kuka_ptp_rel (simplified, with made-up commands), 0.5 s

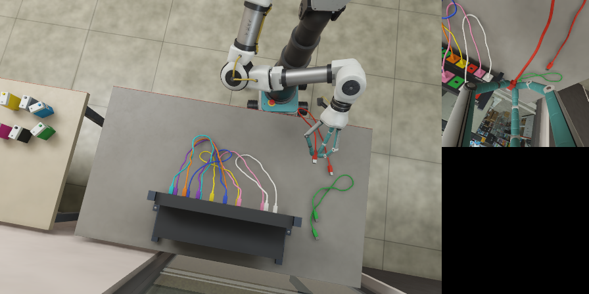R joints 38 18 -72 123 7 -110 -10, 521 4 197, 59 -8 -81, 12 99 -1, 7, tips 0 -20 198, 5 2 198, -4 2 197. Torso joints 543. Base. Camera 713 -331 1218, -20 -1 -98, -3 100 0

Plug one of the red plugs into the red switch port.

PTP_REL {A1 0.01, A2 14.24, A3 8.13, A4 0.83, A5 7.99, A6 13.00, A7 -7.18}
GRIP(8.5)
